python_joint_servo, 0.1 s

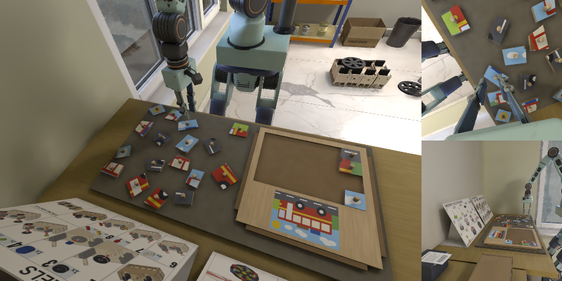R joints 42 23 23 131 -18 28 -83, 365 -128 91, 1 1 -100, 98 -21 1, 31. Torso joints 368. Base. Camera 825 151 576, -57 -25 -78, -32 94 -7
arm.servo_j([0.739, 0.407, 0.409, 2.283, -0.312, 0.497, -1.444])
arm.gripper.move(0.031)
torso.move(0.368)
base.move(0.000, 0.000, 0.000)

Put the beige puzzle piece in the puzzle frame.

arm.servo_j([0.835, 0.415, 0.377, 2.258, -0.302, 0.507, -1.505])
